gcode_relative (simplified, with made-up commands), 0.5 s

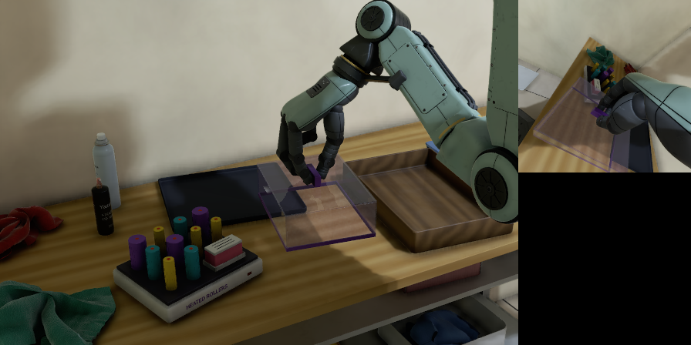R 382 81 168, 0 -1 -100, 37 93 -1, 6, tips 19 43 149, 30 69 150, 8 69 149, -14 50 71. Base. Camera -453 753 691, 75 -50 -44, -57 -82 -3

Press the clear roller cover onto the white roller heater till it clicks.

G91 G1 X19.6 Y60.0 Z30.2 A-0.1 B0.0 C-19.5 S0.0
M100 (ring) 0.0 1.2 -2.4
